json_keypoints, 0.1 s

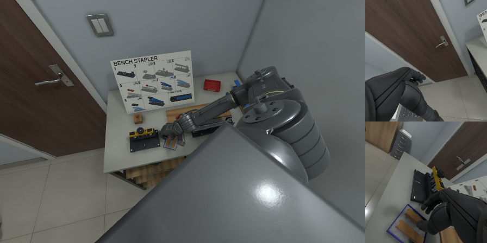R 382 -208 46, 0 0 -100, 85 52 0, 22, tips 12 22 105, 20 57 105, 5 57 105, -8 34 55, -18 33 50. L 462 339 447, 0 0 -100, -100 0 0, 81, tips 13 10 103, 18 -89 104, 3 -90 105, -11 -90 102, -24 -88 86. Base. Camera 103 -46 720, 38 -36 -85, -68 -73 0
{"right": {"points": [382.1, -208.4, 165.6, 364.5, -219.3, 45.6, 400.1, -197.6, 45.6], "thumb": [12.2, 22.4, 104.5], "index": [20.1, 56.7, 105.2], "middle": [4.9, 56.6, 105.0], "ring": [-8.1, 33.9, 55.1], "little": [-18.0, 32.9, 50.0]}, "left": {"points": [462.0, 339.1, 567.3, 411.4, 339.2, 447.4, 512.0, 339.2, 447.2], "thumb": [12.7, 10.3, 103.3], "index": [17.7, -89.0, 104.3], "middle": [3.3, -89.5, 105.2], "ring": [-10.5, -90.1, 102.1], "little": [-23.7, -87.9, 85.7]}, "base": [0.0, 0.0, 0.000]}

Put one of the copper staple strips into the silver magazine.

{"right": {"points": [382.9, -209.4, 163.9, 365.1, -220.5, 43.9, 400.9, -198.7, 43.9], "thumb": [12.3, 22.2, 104.6], "index": [19.4, 57.1, 105.1], "middle": [4.9, 56.7, 105.0], "ring": [-8.0, 34.1, 55.2], "little": [-17.6, 33.0, 49.7]}, "left": {"points": [462.1, 339.3, 567.2, 411.5, 339.3, 447.3, 512.1, 339.3, 447.1]}, "base": [0.1, 0.1, 0.000]}
